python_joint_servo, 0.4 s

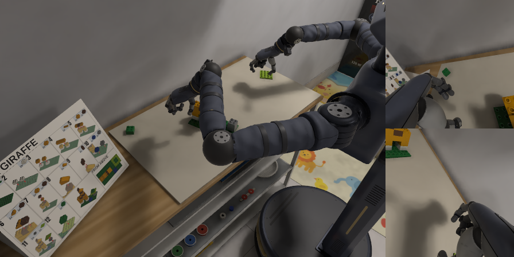R joints 80 52 -82 114 63 -62 37, 533 -145 92, 0 0 -100, 87 50 0, 40, tips 15 9 116, 15 84 117, 6 44 74, -10 40 66, -22 39 60. L joints 86 61 -82 108 53 -89 81, 568 340 131, 0 0 -100, -82 -57 0, 44, tips 15 -17 124, 24 -76 126, 6 -76 125, -10 -41 66, -21 -39 59. Torso joints 571. Camera -72 937 889, 50 -51 -70, -71 -70 0
right.servo_j([1.394, 0.912, -1.433, 1.998, 1.101, -1.074, 0.645])
right.gripper.move(0.040)
right.move_thumb(0.015, 0.009, 0.116)
right.move_index(0.015, 0.084, 0.117)
right.move_middle(0.006, 0.044, 0.074)
right.move_ring(-0.010, 0.040, 0.066)
right.move_little(-0.022, 0.039, 0.060)
left.servo_j([1.498, 1.064, -1.435, 1.885, 0.918, -1.546, 1.407])
left.gripper.move(0.044)
left.move_thumb(0.015, -0.017, 0.124)
left.move_index(0.024, -0.076, 0.126)
left.move_middle(0.006, -0.076, 0.125)
left.move_ring(-0.010, -0.041, 0.066)
left.move_little(-0.021, -0.039, 0.059)
torso.move(0.571)

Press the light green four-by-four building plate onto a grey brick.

right.servo_j([1.336, 1.079, -1.426, 1.822, 1.339, -0.899, 0.186])
right.move_thumb(0.015, 0.009, 0.115)
right.move_middle(0.006, 0.043, 0.075)
right.move_little(-0.021, 0.039, 0.060)
left.servo_j([1.496, 1.064, -1.436, 1.885, 0.916, -1.545, 1.407])
left.move_thumb(0.015, -0.018, 0.124)
left.move_middle(0.006, -0.075, 0.125)
